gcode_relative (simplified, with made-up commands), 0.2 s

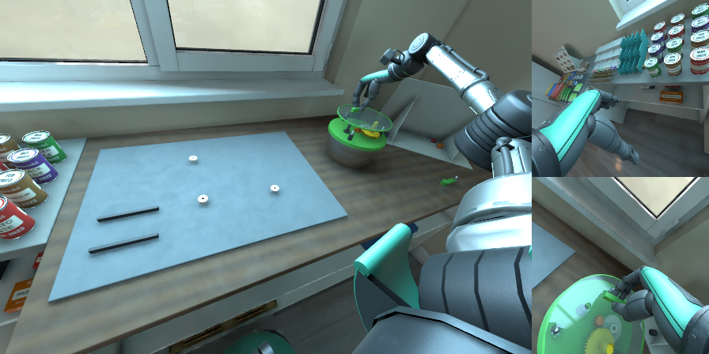R 501 -720 191, -1 2 -100, 97 -24 -2, 6, tips 16 35 124, 25 56 126, 7 57 125, -10 43 56, -22 41 51. L 389 428 212, 0 0 -100, -86 -51 0, 96, tips 15 12 123, 21 -106 124, 4 -106 125, -13 -107 122, -28 -104 102. Base. Head -35 35. Camera 160 -50 450, 54 -47 -70, -56 -82 11

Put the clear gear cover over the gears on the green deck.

T1 G91 G1 X-0.1 Y0.7 Z-3.3 A0.0 B0.0 C0.0 S0.0
